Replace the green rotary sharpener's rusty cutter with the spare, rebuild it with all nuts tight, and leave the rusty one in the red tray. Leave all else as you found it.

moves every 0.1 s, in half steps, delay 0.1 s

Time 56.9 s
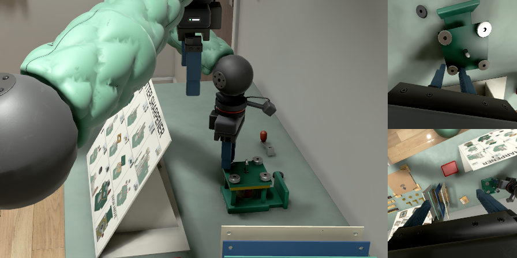C528 R501604489500600500492500600110e458567371 L523691569500600500474500403033e433592648

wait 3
L498496499500500500492
hold
hold
L498496499501454498500e515502484
L498496499501408498500
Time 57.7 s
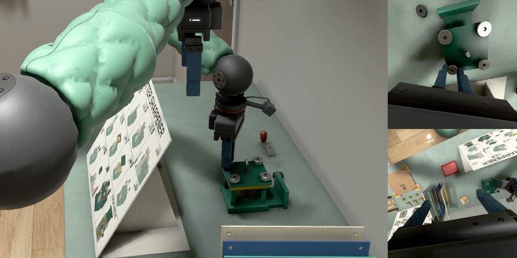C528 R501604489500600500492500600110e458567371 L523691569500600500474500403024e433592648

L498496499500386500500e513508485
L498496499500384500500
L498496499500384500500e513508485
L498496499501384498500
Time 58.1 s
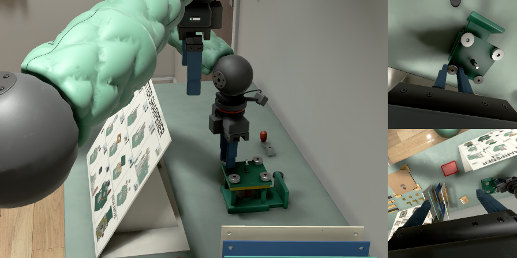C528 R501604489500600500492500600110e458567371 L523691569500600500534500406024e433591648

R498496499 L498496499500388500500e510508488
L498496499500386500500
L498496501500386500500e510508488
L498496501500384500500
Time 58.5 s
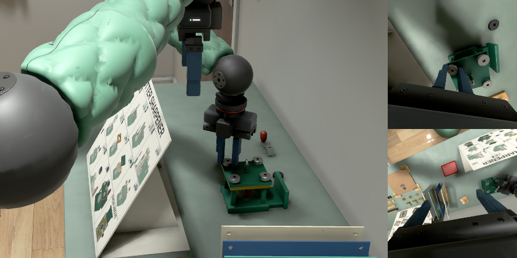C528 R501604489500600500492500600110e459567371 L523691569500600500595500470024e433592648

L498496501502386501500e513508485
L498496501502384501500
L498496501500384500500e515508484
L496496501500386500500
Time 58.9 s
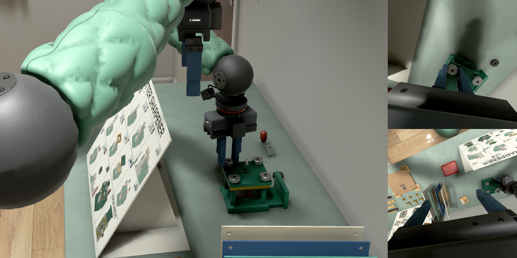C528 R501604489500600500492500600110e458567371 L524690569500600500587500550024e433592648

L496496501500384500500e510508488
L496496501500386500500
L496496501500384500500e513508485
L496496501502386501500
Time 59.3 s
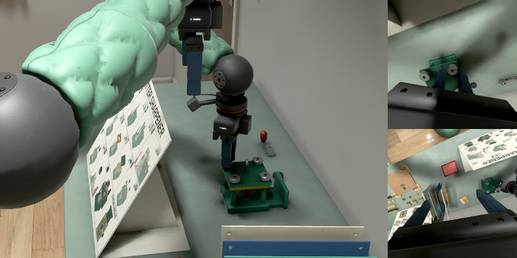C528 R501604489500600500492500600110e458567371 L524690569500600500523500597024e433592648

L496496499502386501500e513508485
L496496499500384500500
L496496499500386500500e510510488
L496496499500384500500
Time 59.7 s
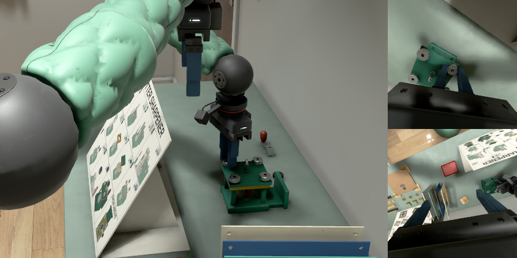C528 R501604489500600500492500600110e458567371 L524690569500600500455500589024e433592648

L496496499500384500500e510508488
L496496499500388500510
L496496499500424500508
hold
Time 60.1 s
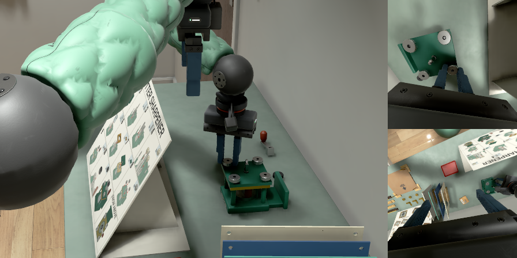C528 R501604489500600500492500600110e458568371 L523690569500600500404500528024e433592648

L499498498500528500500e513504485
L499498498500580500500
L499496498500608500500e513504485
L498496499500616500500
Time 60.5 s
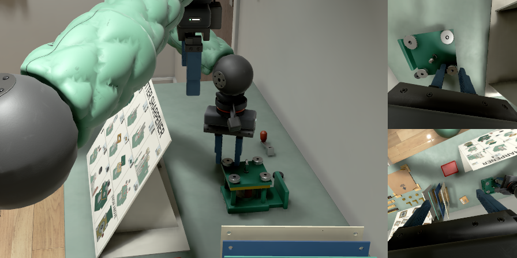C528 R501604489500600500492500600110e458568371 L523690569500600500404500529032e433592648

L498496499500614500500e510506488
L496498499500614500500
L498496499500616500500e515506484
L498496499500616500500
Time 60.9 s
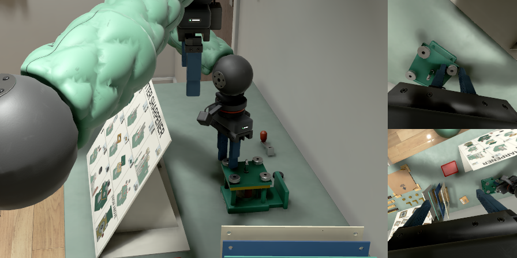C528 R501604489500600500492500600110e458568371 L523690569500600500455500589032e433592648

L499496498500614500500e513506485
L498496499500614500500
L499496498500614500500e513508485
L496500499502612501500
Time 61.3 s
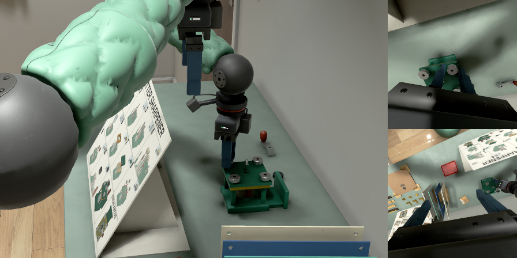C528 R501604489500600500492500600110e458567371 L524690569500600500536500593032e433591648

L499496498500616500500e513504485
L498498499500616500500
L498496499500614500500
L496498499500614500500e510510488
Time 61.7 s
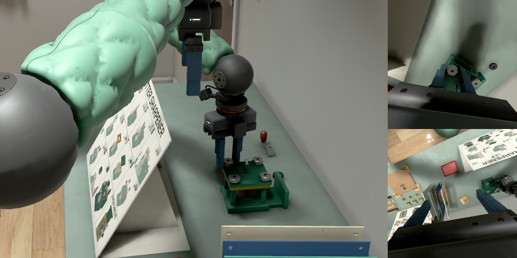C528 R501604489500600500492500600110e459567371 L523690569500600500592500539032e433591648

L498496499500614500500
L499494498501614498500e510504488
L498496499500616500500
L499494498500616500500e513506485
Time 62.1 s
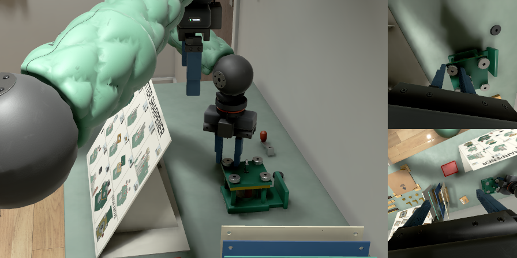C528 R501604489500600500492500600110e458567371 L523690569500600500595500469032e433592648

L498498499500614500500
L499496498500614500500e510506488
L498498499500616500500
L499496498500614500486e510508488
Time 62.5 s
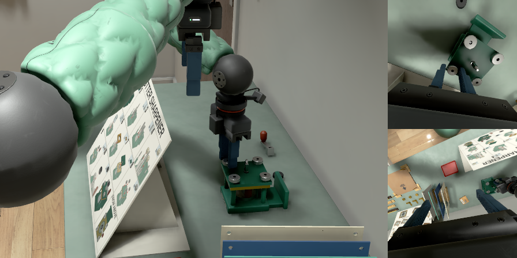C528 R501604489500600500492500600110e459567371 L523691569500600500533500406032e433591648

L496496499500588500500
L496496499500544500500
hold
hold
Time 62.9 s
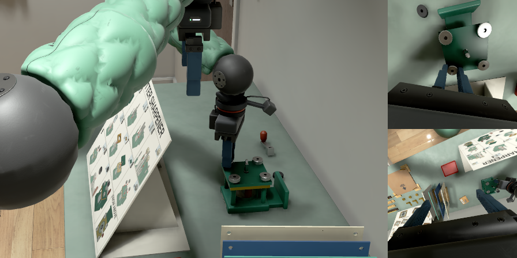C528 R501604489500600500492500600110e458567371 L523690569500600500476500403024e433591648

L496498499500470500492
L496498499500426500500e513508485
L496498499500394500500
L498498499500386500500e512508487
